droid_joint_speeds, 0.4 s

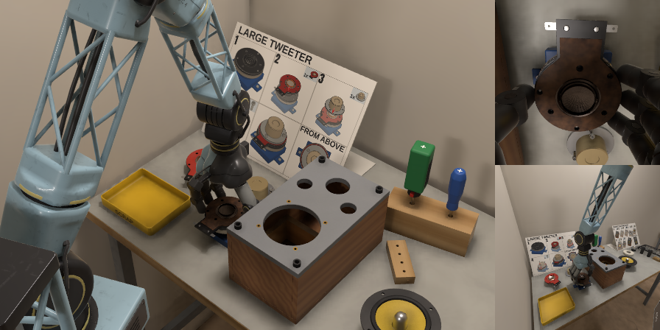R joints 24 27 10 129 -9 25 -73, 537 -125 64, 1 1 -100, 40 92 1, 93, tips 0 -58 176, 30 50 178, 0 58 178, -30 48 178. Torso joints 476. Camera -487 -548 1125, 72 26 -65, 33 -94 -2

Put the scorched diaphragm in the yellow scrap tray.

[0.04, -0.12, 0.05, -0.01, 0.04, 0.14, -0.04, 0.52, 0.000, 0.000, 0.000, 0.000, 0.000, 0.000, 0.000, 0.000, 0.000, 0.000, 0.000, 0.000, 0.000]
